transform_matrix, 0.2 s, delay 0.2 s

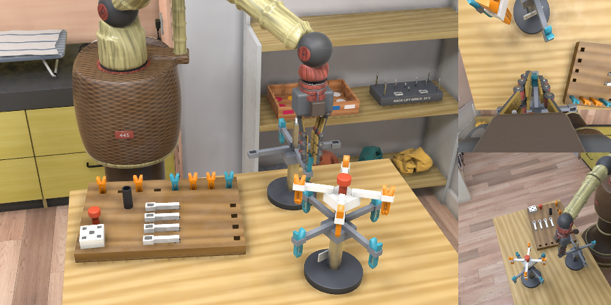R 670 528 212, 7 1 -100, 15 -99 0, 13. Camera 1973 252 1059, -84 5 -54, 6 100 0
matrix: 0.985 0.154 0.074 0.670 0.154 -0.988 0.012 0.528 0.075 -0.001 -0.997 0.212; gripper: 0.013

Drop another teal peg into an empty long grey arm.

matrix: 0.985 0.154 0.071 0.669 0.154 -0.988 0.012 0.528 0.072 -0.001 -0.997 0.187; gripper: 0.010
